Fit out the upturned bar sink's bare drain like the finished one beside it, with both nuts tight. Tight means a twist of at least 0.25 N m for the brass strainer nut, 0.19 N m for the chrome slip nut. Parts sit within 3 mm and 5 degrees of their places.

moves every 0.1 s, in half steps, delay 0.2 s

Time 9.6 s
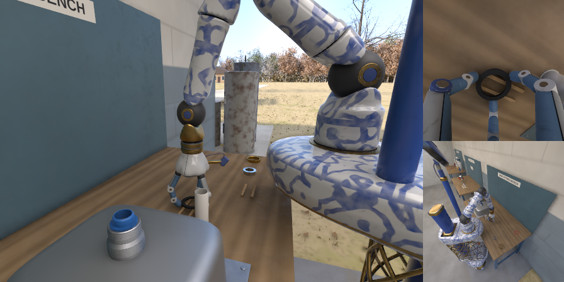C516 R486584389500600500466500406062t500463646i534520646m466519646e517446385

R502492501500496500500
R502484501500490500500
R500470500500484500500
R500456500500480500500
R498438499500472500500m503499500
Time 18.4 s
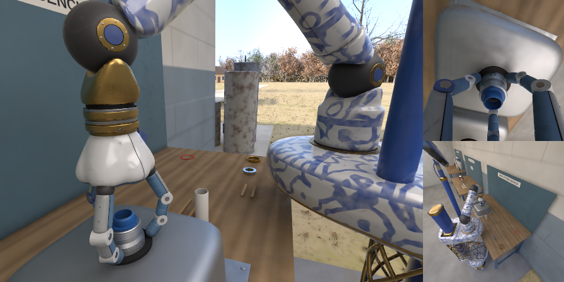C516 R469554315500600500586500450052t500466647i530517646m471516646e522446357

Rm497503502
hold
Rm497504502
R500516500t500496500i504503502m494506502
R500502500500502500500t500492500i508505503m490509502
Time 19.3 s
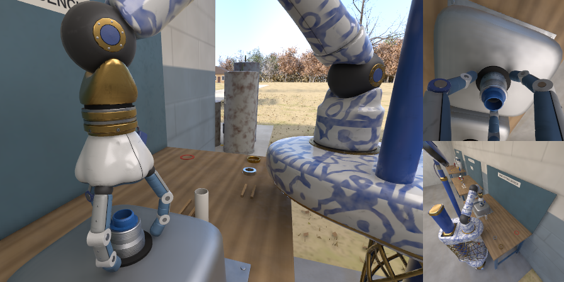C516 R469549315500600500584500445072t500457646i538522648m461524648e523445357

R498422548500520500500t500501500i498499499
R500446579500522500500t500501500i499499499
R500476601500520500500
R499498612501520498500
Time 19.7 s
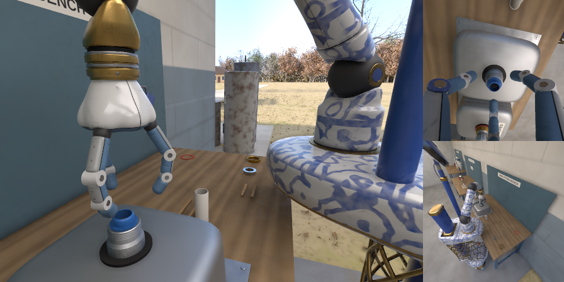C516 R470536327500600499575500434067t500459646i536521647m464521647e530436364

R499508612501520498500
R501514613501522498500
R501516613502522501500e512488533
R500518610502520501500e509490531
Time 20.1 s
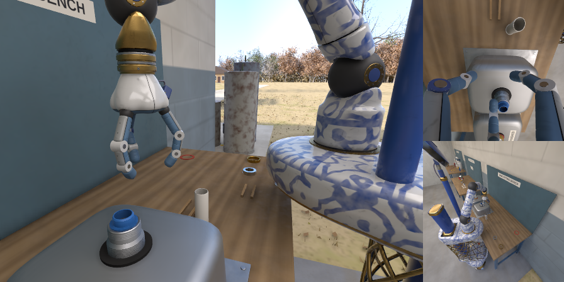C516 R470537350500600499564499423067t500459646i535521646m464521647e533431374

R501520608500520500500e502496535
R500524610501520498500
R500524610501520498500
R501524608502522501500
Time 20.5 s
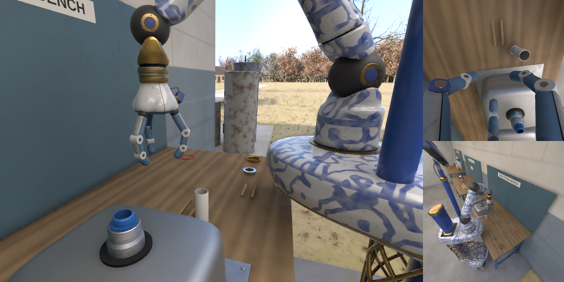C516 R470541370500600499554499416067t500459646i536521646m464521647e534430382

R501526608502522501500
R501528608502520501500
R499528607500520500500
R501528608500522500500
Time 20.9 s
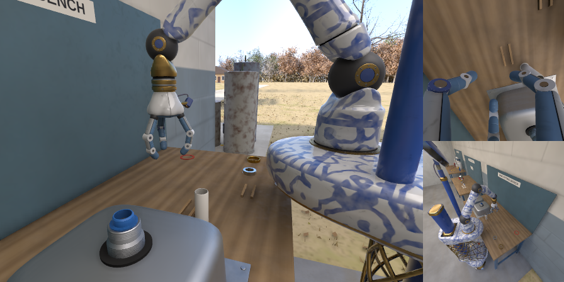C516 R471547393500600499540499409067t500459646i536521646m464521647e533432390

R500528610500522500500
R501528608502520501500
R499528607502520501500
R501528608502520501500e481530542
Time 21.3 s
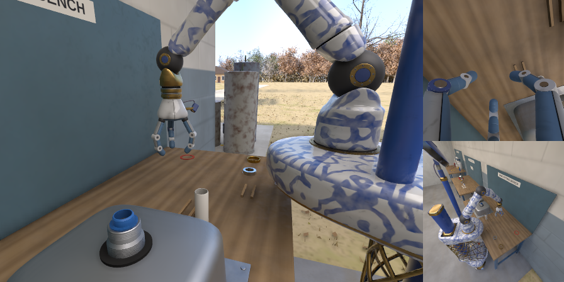C516 R471553416500600499526499403067t500459646i536521646m464521647e530436401

R501528608500522500500
R501528608502522501500
R501528608502520501500
R501528608502520501500
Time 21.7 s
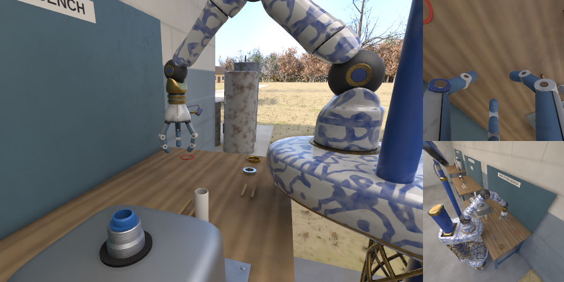C516 R471560441500600499509499400067t500459646i536521646m464521647e526443411

R499526607500522500500
R501526608500522500500
R500526610502520501500
R500526610502520501500
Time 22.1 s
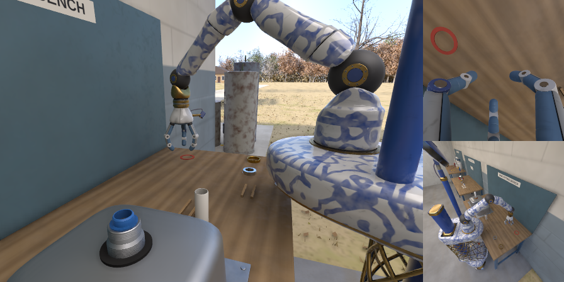C516 R472565464501600499494499400067t500459646i536521646m464521647e524454423

R500524606502520501500
R501522595502520501500
R501516581502518501500
R500512563502514501500
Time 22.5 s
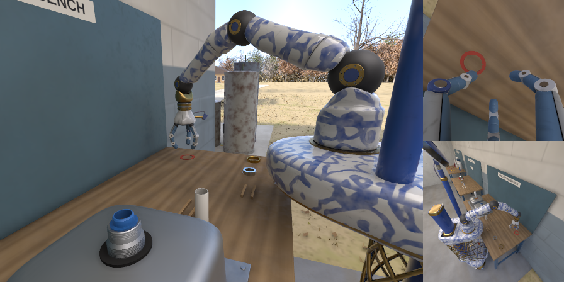C516 R472570485501600499480499402067t500459646i536521646m464521647e523468434

R501508543502510501500
R500504522
hold
hold
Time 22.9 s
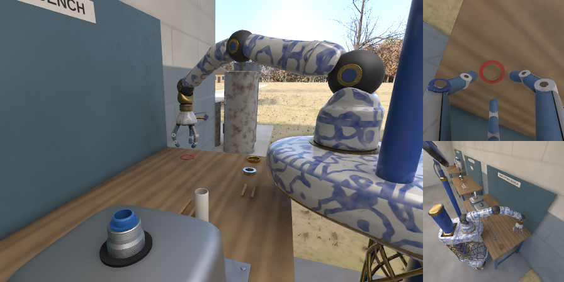C516 R472572493501600499474500403067t500459646i536521646m464521647e524477439

hold
R500514500
R499528497
R499542497
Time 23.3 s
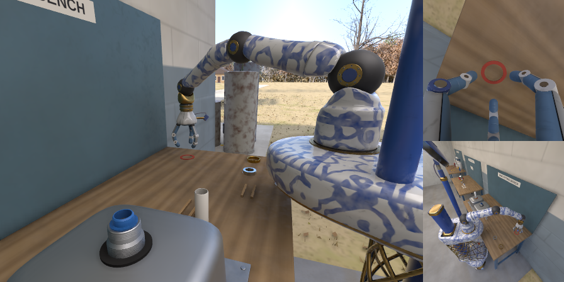C516 R472572493501600500474500403067t500459646i536521646m464521647e524477439

R497546496
R499542497501500503500
R499536497
R501526498
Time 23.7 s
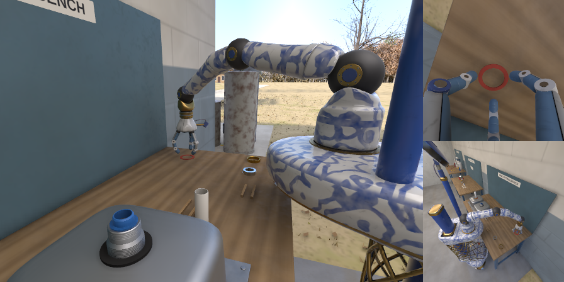C516 R472582492500600500474500403067t500459646i536521646m464521647e523483440

R500518500
hold
hold
Ri500500501
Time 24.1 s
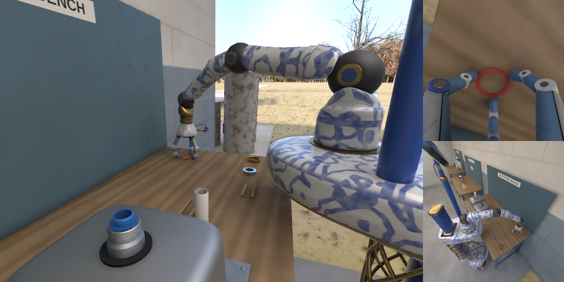C516 R472585492500600500474500403067t500459646i536521646m464521647e523485440

R500500500t500503500i498499501m503498500
Rt500505500i496498501m504497500
Rm504497500
Rt500505500i496497500m505497500
R499502502500500500500t500505500i495497500m505497500
Rt500505500m505498500
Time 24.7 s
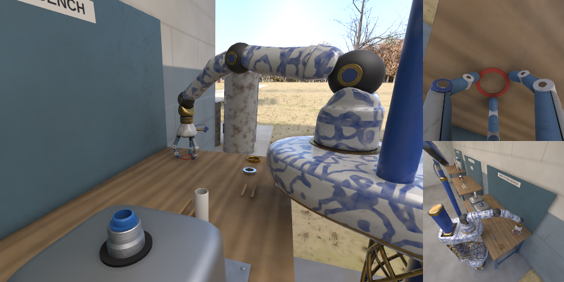C516 R472585492500600500474500403059t500464646i534520647m468518647e523485440

Rt500505500i495497500m505497500
Rt500505500i495497500m505497500
Rt500501500m501500500
Rt500500499i498499499
Rt500504499i495497499m506496498
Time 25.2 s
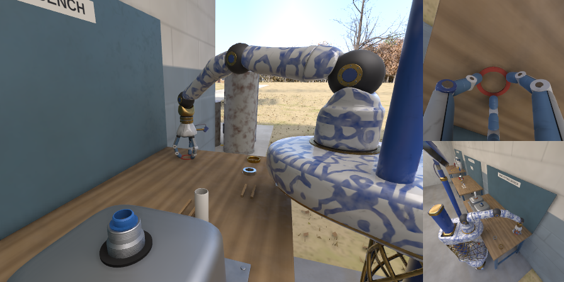C516 R472585492500600500474500403051t500468647i530517647m471517647e523485440

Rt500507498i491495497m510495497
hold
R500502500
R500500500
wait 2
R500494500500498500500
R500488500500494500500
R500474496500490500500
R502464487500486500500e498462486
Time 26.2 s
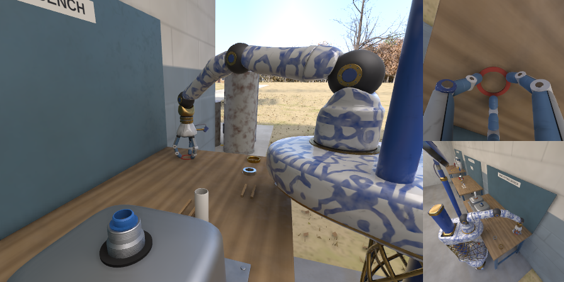C516 R472584492500600500475500403051t500468647i530517647m471517647e523484440

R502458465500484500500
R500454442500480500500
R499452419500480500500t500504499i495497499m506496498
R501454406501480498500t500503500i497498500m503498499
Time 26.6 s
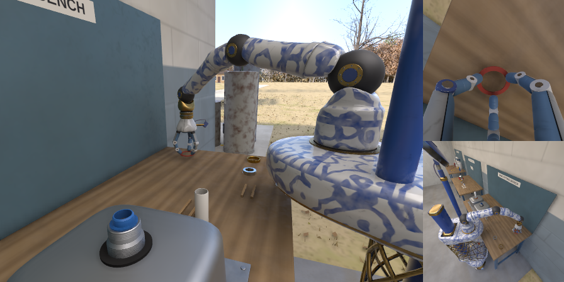C516 R472577487499600500485500401037t500474645i524514645m478513645e523472436

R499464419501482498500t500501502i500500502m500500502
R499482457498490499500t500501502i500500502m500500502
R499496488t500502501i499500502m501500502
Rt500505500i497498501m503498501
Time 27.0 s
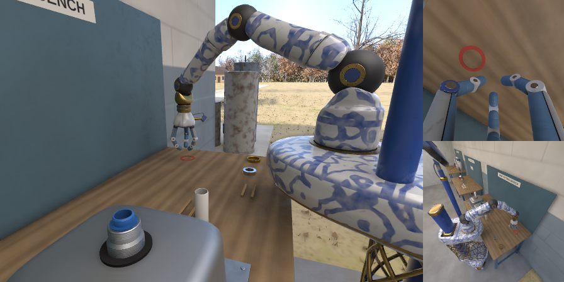C516 R471568471499600501499501400031t500476646i521512646m481511645e523459428

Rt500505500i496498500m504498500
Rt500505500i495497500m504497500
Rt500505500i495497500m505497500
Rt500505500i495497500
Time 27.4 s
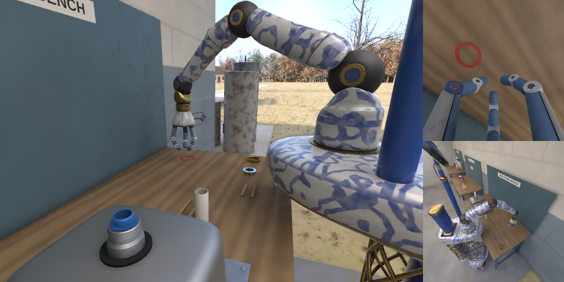C516 R471568470500600500499500400024t500481647i518511647m483510647e523459428

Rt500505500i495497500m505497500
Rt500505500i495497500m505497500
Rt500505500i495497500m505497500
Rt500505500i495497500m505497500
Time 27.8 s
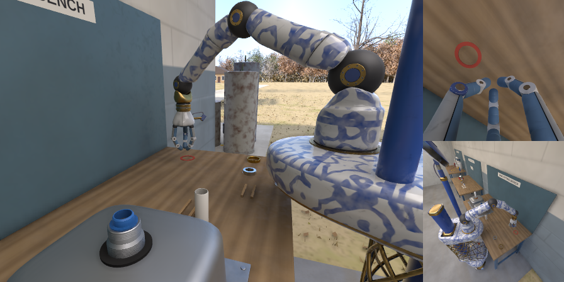C516 R471568470500600500499500400010t500488647i512507647m489506647e523459428

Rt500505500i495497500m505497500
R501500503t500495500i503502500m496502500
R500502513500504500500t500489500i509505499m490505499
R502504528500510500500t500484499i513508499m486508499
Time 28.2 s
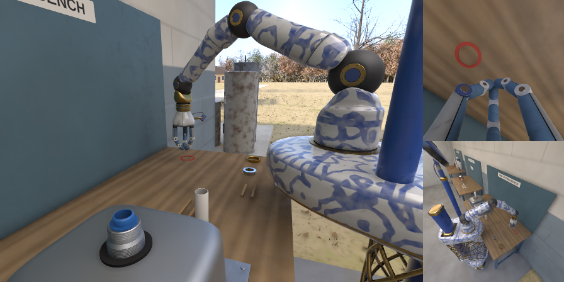C516 R471568471500600500499500400002t500491647i508505647m493504648e523460428

R502506544500514500500t500482500i516509500m484510500
R503506555500518500500t500482500i517510500m483510500
R502508562500522500500t500483500i516509500m484509500
R502508557500522500500
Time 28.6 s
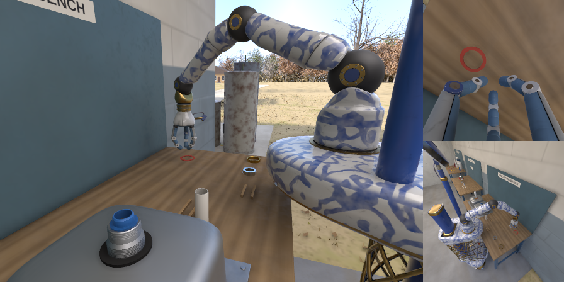C516 R472570479500600500489500401042t500470647i525514647m476514647e523465432

R503506547502518501500
R502504532502512501500
R501502516500506500500m499501500
hold
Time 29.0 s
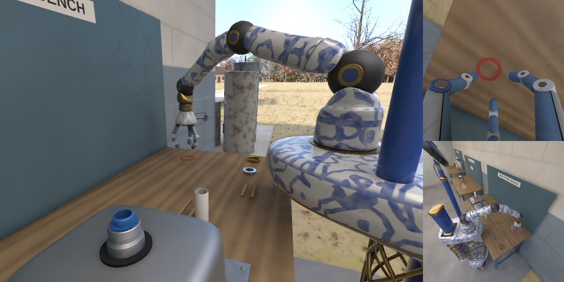C516 R472571488500600500477500403065t500460647i535520647m465520647e523472436

hold
R501514498
R500530500
R500544500
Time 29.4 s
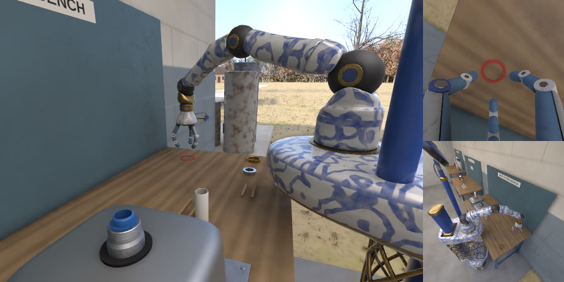C516 R472571489500600500476500403066t500459647i535520647m465520647e523473437

R500548500
R501546498
R500538500
R500524500502500501500
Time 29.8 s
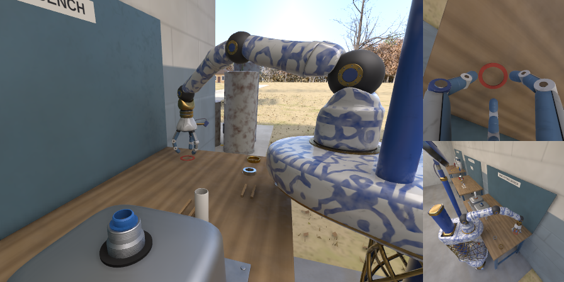C516 R473582489500600500476500403066t500459647i535520647m465520647e522479438

R502516501
hold
R500504500
hold
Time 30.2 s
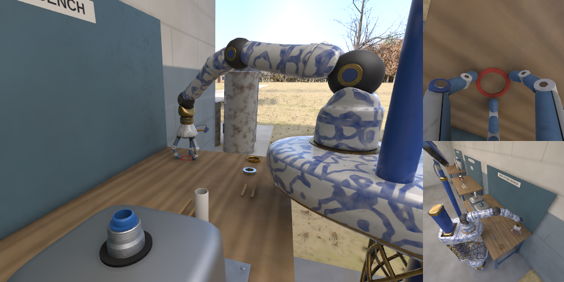C516 R473585489500600500476500403066t500459647i535521646m465521647e522482439

hold
R500502500
Rt500503500i498499501m502498500
R500500500t500505500i496498500m504497500
Rt500505500
Rt500505500i496498500m504498500
Rt500505500i496498500m504498500
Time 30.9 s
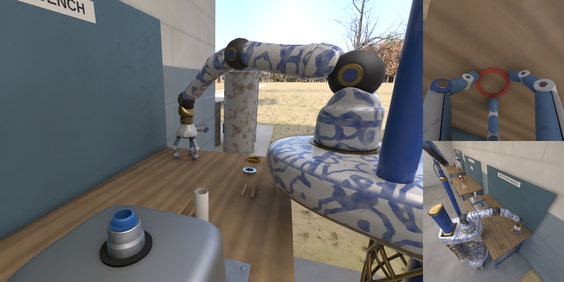C516 R473585489500600500476500403058t500464647i533519646m468518647e522482439

Rt500505500i496498500m504498500
Rt500505500i496498500m504498500
Rt500505500i496498500m501499500
Rt500502500i496498500
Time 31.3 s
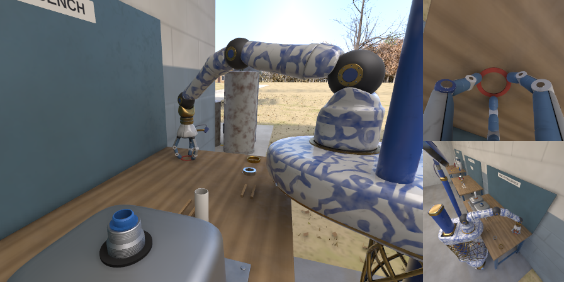C516 R472585489500600500476500403051t500469647i530518646m470517647e522481439

Rt500503499i497498499m504498499
Rt500506498i493495498m509495498
hold
hold
Rm508495497
R502500501
hold
R500500500
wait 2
R500494500500498500500
R500486500500494500500
R500474496500490500500
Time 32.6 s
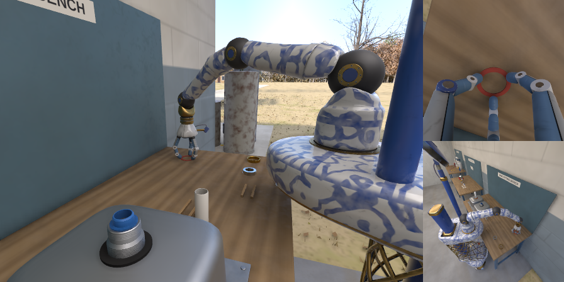C516 R473584489500600500476500403051t500469647i530517647m470517647e522481439

R501464485500486500500
R499456462500482500500
R499454439500480500500
R500452417500478500500
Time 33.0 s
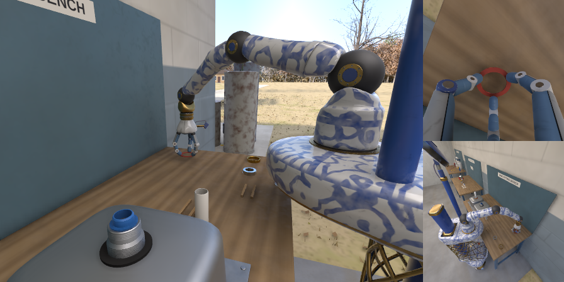C516 R473578486500600500486500401051t500469647i530517647m470517647e523473437

R499452401500478500500e502418443
R498452394498478499500e502424438
R499456392499478497500
R501460393499478497500
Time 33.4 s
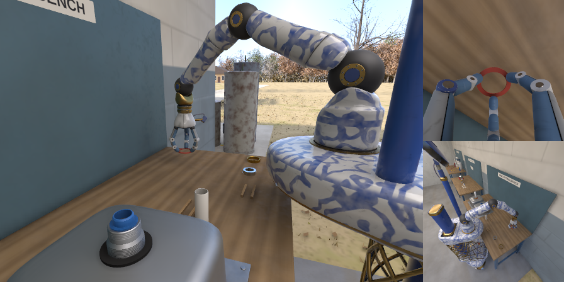C516 R472568466499600501502501400051t500469647i530517647m470517647e524456425

R500462390498478499500
R498462389498478499500
R500464390498478499500
R500466390498478499500
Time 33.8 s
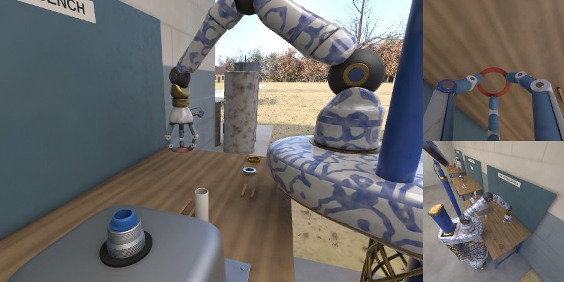C516 R472560444499600501518501402051t500469647i530517647m470517647e526444413

R498466389499478497500
R498468389499478497500
R499470387498480499500
R501472388500478500500
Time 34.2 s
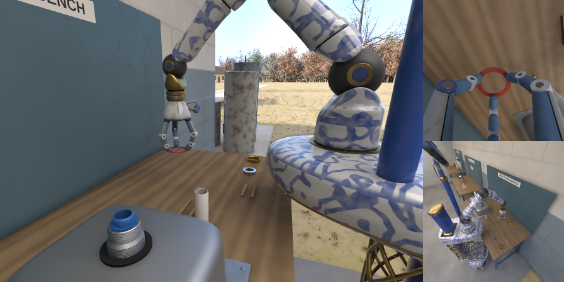C516 R471553420500600501533501406051t500469647i530517647m470517647e530436402

R501472388500478500500
R499472387498478499500e512484450
R498474389498478499500
R499476387498478499500
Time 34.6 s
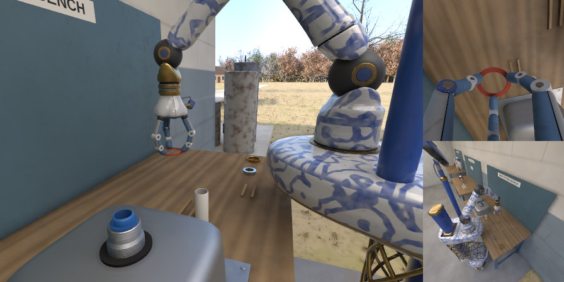C516 R471547397500600501547501412051t500469647i530517647m470517647e533431392

R499476387498478499500
R499478387498478499500
R500480386500478500500
R500484386500478500500
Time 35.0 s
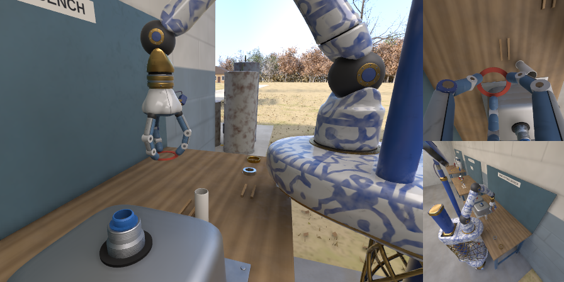C516 R470541370500600500562500422051t500469647i530517647m470517647e534430383

R500484386498478499500
R499486387498478499500
R499488387500478500500
R500492386500478500500
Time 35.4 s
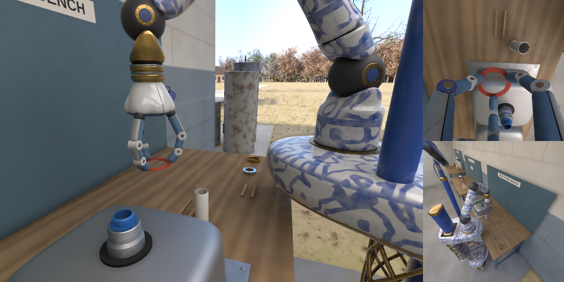C516 R470539349500600501573500431051t500469647i530517647m470517647e533431375

R499496387498480499500e486524448
R500498399497480501500e486524453
R499500414499482502500
R499500436499486502500
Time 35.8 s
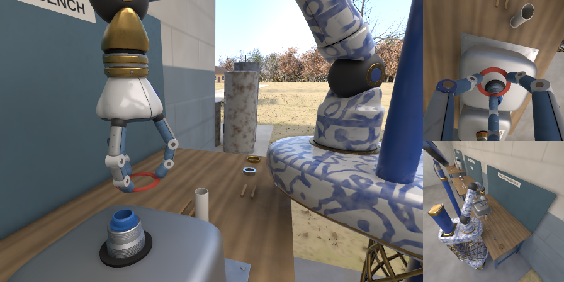C516 R469538324500600501583500445051t500469647i530517647m470517647e530436364

R500502455498490499500
R501502476
hold
R500498500499500502500
